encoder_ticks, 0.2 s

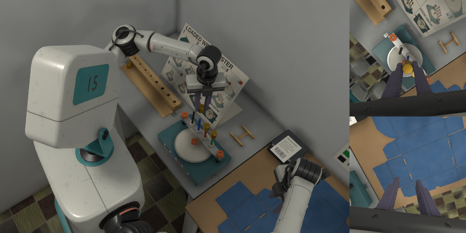R joints 123 53 -119 87 -71 89 -126, 497 -349 1040, 1 1 -100, -43 -90 -1, 40. L joints 109 19 -91 79 -73 98 -54, 494 71 1081, 0 0 -100, 90 -43 0, 24. Torso joints 368. Base. Camera 41 -422 1997, 31 46 -83, 85 -53 2
3446,2652,698,3034,1244,3064,619,40,3288,2260,1013,2946,1213,3166,1430,24,368,0,0,2048

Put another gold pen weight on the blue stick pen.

3446,2652,698,3034,1244,3064,619,40,3280,2261,1010,2957,1208,3157,1439,19,368,0,0,2048
